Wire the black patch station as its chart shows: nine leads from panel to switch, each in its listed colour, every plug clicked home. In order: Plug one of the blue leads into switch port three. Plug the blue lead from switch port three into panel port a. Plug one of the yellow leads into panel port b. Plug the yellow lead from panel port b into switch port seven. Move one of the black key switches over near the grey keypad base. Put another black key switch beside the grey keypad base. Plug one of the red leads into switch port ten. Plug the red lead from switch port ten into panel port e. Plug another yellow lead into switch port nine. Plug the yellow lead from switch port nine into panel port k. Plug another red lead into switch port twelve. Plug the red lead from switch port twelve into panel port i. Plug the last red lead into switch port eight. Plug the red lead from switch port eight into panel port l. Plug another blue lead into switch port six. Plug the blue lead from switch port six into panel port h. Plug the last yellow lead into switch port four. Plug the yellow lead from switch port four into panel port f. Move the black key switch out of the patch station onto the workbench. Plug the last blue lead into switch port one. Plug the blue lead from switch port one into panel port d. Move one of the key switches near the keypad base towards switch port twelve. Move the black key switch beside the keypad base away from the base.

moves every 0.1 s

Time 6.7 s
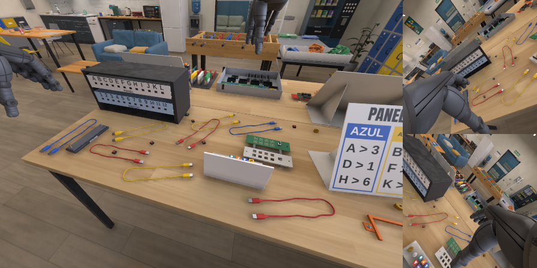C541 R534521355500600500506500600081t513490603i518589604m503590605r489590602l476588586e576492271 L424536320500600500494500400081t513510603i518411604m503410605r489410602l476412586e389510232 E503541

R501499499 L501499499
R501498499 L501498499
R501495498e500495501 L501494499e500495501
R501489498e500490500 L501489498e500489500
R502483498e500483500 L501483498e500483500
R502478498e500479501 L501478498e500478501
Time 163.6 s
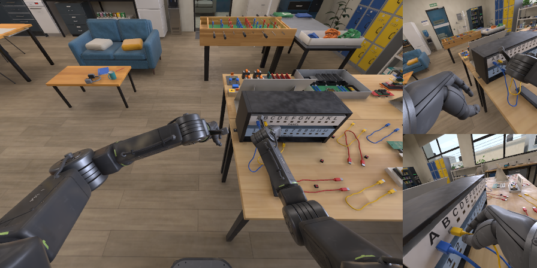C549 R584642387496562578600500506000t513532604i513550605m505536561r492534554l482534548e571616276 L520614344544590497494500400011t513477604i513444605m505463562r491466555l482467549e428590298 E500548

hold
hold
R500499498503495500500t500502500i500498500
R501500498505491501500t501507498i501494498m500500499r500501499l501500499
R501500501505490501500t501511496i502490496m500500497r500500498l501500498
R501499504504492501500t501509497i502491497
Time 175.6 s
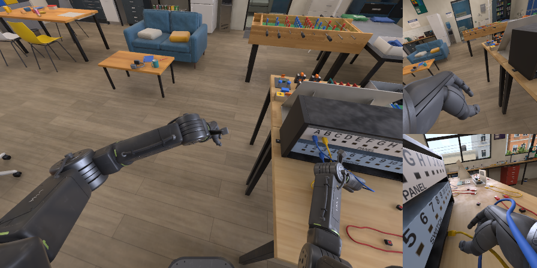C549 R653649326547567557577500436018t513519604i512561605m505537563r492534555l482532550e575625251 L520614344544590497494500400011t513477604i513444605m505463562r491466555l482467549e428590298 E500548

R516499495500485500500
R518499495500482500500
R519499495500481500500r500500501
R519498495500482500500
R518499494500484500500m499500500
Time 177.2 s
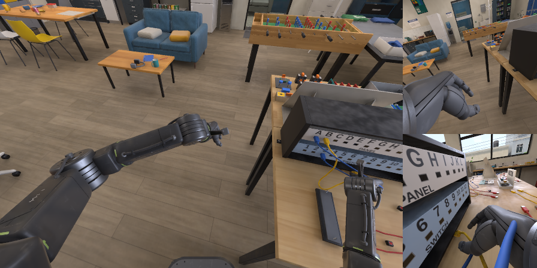C549 R663648325526567569594498466018t513517604i512561605m505535560r492534556l482532550e590622238 L521614344545589497494500400011t513477604i513444605m505463562r491466555l482467549e430590298 E500548

R505503492t498502500r499502502
R499503491502498504500m500504505e502499490
R493502491503500504500t497502500m500504506e497502490
R488501491503501503500m499504506
R484500492502501502500
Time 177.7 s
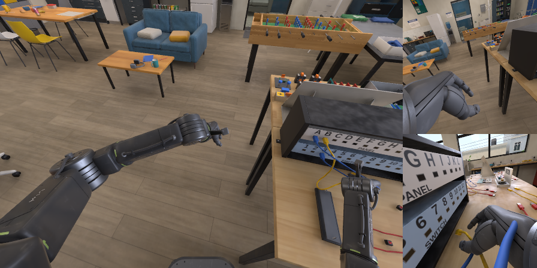C549 R659648324527567569593500464016t512520605i512560605m505537562r491535557l482532550e587623237 L520613344544590497494500400011t513477604i513444605m505463562r491466555l482467549e429590298 E500548

R482498492t499501500m499504505
R481495493501500501500t499500500r500499499
R480492493t500499500
R480490493501499500500t501498500m500502502r500498498
R481489493501498500500m500501500r500498498
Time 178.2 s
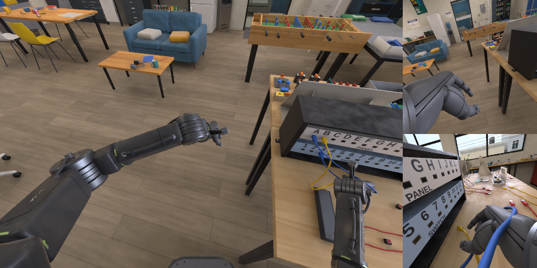C549 R650646322527567570593502463018t511520605i512560605m505539566r491535558l482532550e580625234 L520613344544590497494500400011t513477604i513444605m505463562r491466555l482467549e428590299 E500548

R482488493501497500500r500498498e496500486
R482488492500497500500m500500499r500498497
R483488491500496500500t501500500m501499499r500499498
R484488490500496500500r500499498
R485487490500495500500r500499498
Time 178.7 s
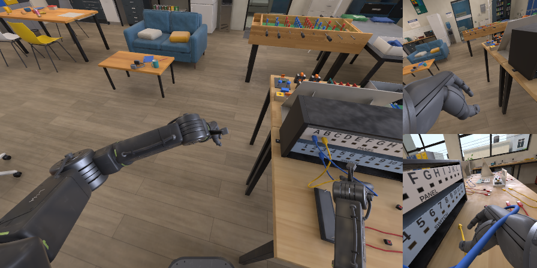C549 R643642319523566571595502468018t512519605i512560605m505538565r492534556l482532550e578626227 L520614344544590497494500400011t513477604i513444605m505463562r491466555l482467549e428590299 E500548

R485487490500495500500m500499499
R486486490500494500500
R486486489501494500500
R487487489500495500500m500500499
R487488490500495500500
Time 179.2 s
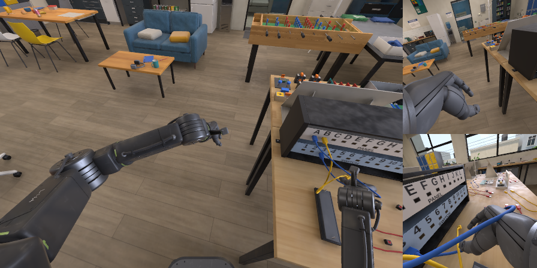C549 R637636315517566573597502475017t513519605i512560605m505537564r492533555l482532550e578625220 L520614344544590497494500400011t513477604i513444605m505463562r491466555l482467549e428590299 E500548

R490491493500496500500m500499499
Rm500499499
R498497498
Rm500499498r500500501
hold
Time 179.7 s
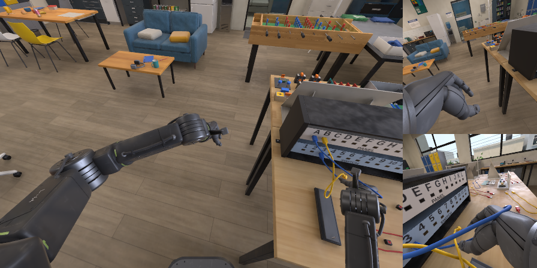C549 R634634313515566573598502479017t513519605i512560605m505537563r492533554l482532550e578624217 L520614345544590497494500400011t513477604i513444605m505463562r491466555l482467549e428590299 E500548

Rr499501501
hold
hold
Re481508511
Rr500501502e461515524
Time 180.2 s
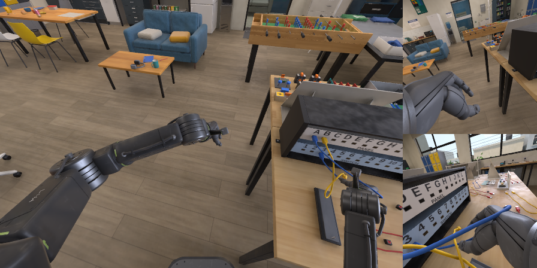C549 R634634313515566573598502479017t513519605i512560605m505537563r491533555l482532550e576625218 L520614345544590497494500400011t513477604i513444605m505463562r491466555l482467549e428590299 E500548

Rm501500499e447517535
Re444513541
Re446508545
Rm501499498e451502546
R498500499500497499500
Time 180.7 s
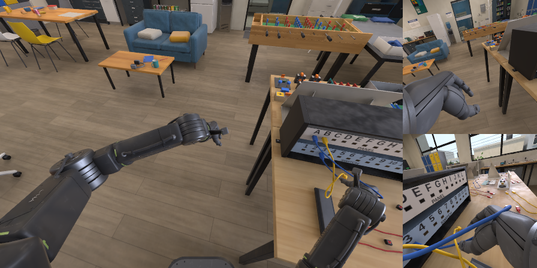C549 R634634313514566573598502479018t513519605i512560605m506537563r492533555l482532550e554630235 L520614344544590497494500400011t513477604i513444605m505463562r491466555l482467549e428590299 E500548

R496499500501492498500m500498498r500502501e499500497
R496499500501488498500e521500473
R495498501501486499500e534498463
R495498501501485499500r499501502e540494460
R494499502502484500500e542491460
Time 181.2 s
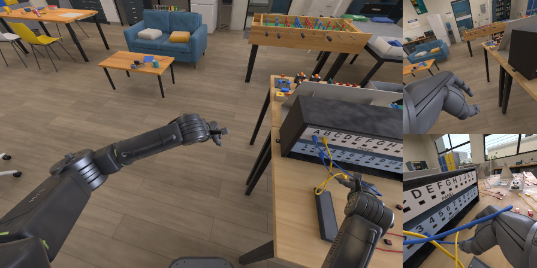C549 R632633314502565576600500497017t513519605i512560605m505537562r492534556l482532550e561629227 L520614344544590497494500400011t513477604i513444605m505463562r491466555l482467549e428590299 E500548

R494499501502483500500e539489464
R493499500502483501500r500500501e534487470
R493498499502483501500e531486474
R493498498502484501500m500499499e529485476
R494498497502484500500m500499500
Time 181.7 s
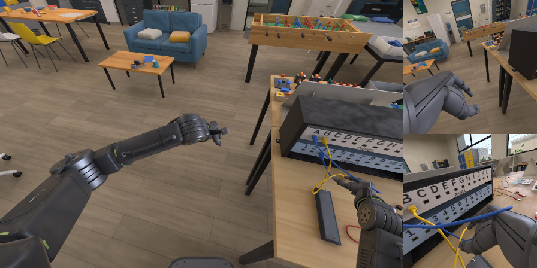C549 R629633315483563576597500522017t513519605i512560605m505536562r492534556l482532550e575624213 L520614345544590497494500400011t513477604i513444605m505463562r491466555l482467549e428590299 E500548

R494498496502484500500
R495498495502484500500
R495498494502484501500
R495498493502484501500
R495498491502484501500m501500499
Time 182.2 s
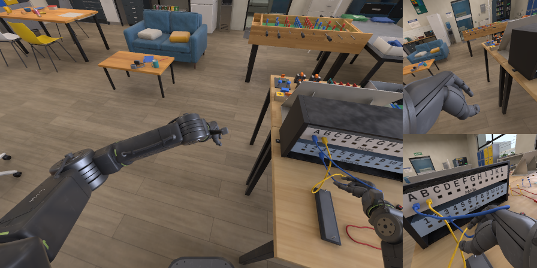C549 R626633312464561571589500545017t513519605i512560605m505536562r492534556l482532550e589614203 L520614345544590497494500400011t513477604i513444605m505463562r491466555l482467549e428590299 E500548

R495498488502484501500r499500500
R495497485501484501500
R497497482501484501500
R498496481501485501500e523467486
R499497481501487501500
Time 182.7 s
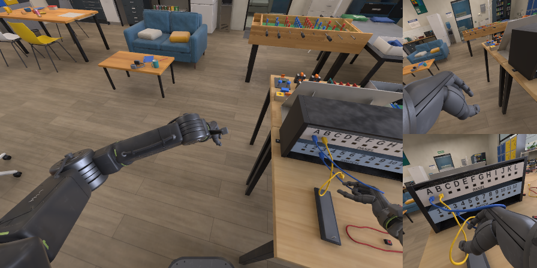C549 R624632306448559561576500565017t513519605i512560605m506536562r491534556l482532550e602597194 L520614345544590497494500400011t513477604i513444605m505463562r491466555l482467549e427590299 E500548

R498496482501488501500r500500499
R498496487501491500500
R499496491m500499499e499498498
Re500498499
Rr500499500
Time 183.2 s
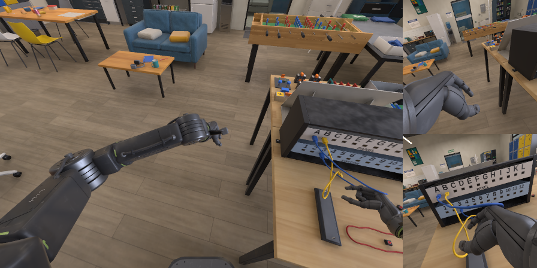C549 R624631301442559556569499572017t513519605i512560605m505536562r491534555l482532550e603596193 L520614344544590497494500400011t513477604i513444605m505463562r491466555l482467549e427590299 E500548

hold
Rm500500501
hold
R498500500
R498500500
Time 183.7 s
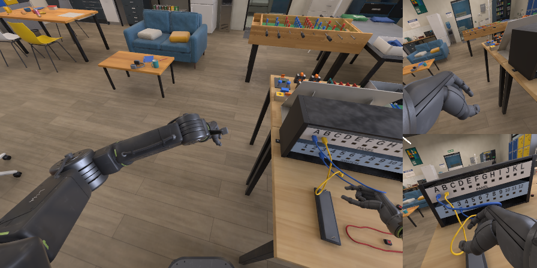C549 R624631302442559556569500572017t513519605i512560605m505536563r492533556l482532550e603595193 L520614345544590497494500400011t513477604i513444605m505463562r491466555l482467549e428590299 E500548

R498499500
hold
hold
hold
hold
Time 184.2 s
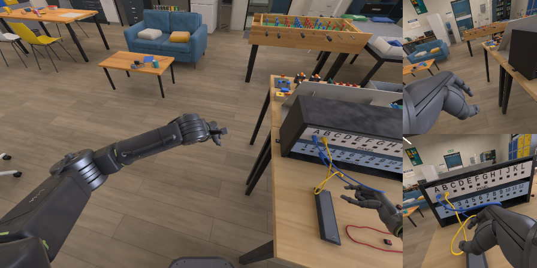C549 R624631302442559556569500572017t513519605i512560605m505536563r492533556l482532550e603596193 L520614345544590497494500400011t513477604i513444605m505463562r491466555l482467549e428590299 E500548

B498500500
B489498499
B474495497
B459492495
B450490493
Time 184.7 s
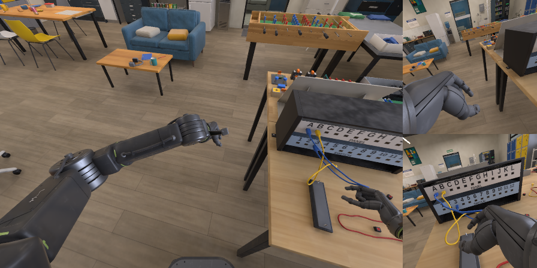C549 R624631301442559556569500572017t513519605i512560605m505536563r492533556l482532550e602595193 L520614343544590497494500400011t513477604i513444605m505463562r491466555l482467549e427590299 E500548

B446489493
B449490493
B458492495
B472494496
B487497498
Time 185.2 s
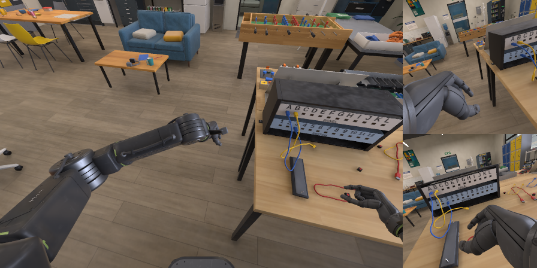C548 R623631303442558557569499572017t513519605i512560605m505536563r492533556l482532550e602596196 L519613346544590498494501400011t513477604i513444605m505463562r491466555l482467549e427590302 E500548

B498495499
B501486498
B501474496
B500464493
B499455492
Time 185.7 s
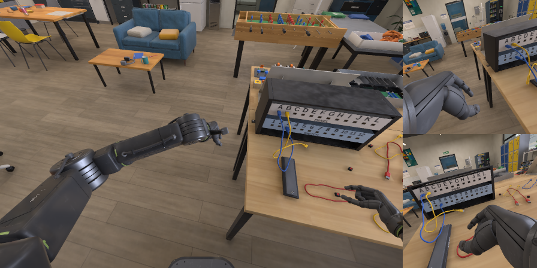C549 R624631302442559556569499572017t513519605i512560605m505536563r492533556l482532550e602596193 L520614344545589497494500400011t513477604i513444605m505463562r491466555l482467549e426590298 E500548

B498449491
B498445490
B499444490
B499445490
B499448491
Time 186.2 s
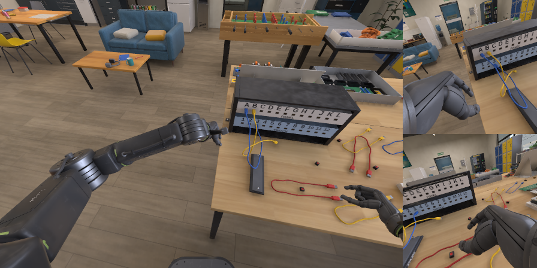C549 R624632302442559556569500572017t513519605i512560605m505536563r492533556l482532550e600596193 L520614345544590497494500400011t513477604i513444605m505463562r491466555l482467549e424590298 E500548

B499453492
B500461493
B500470494
B500480496
hold
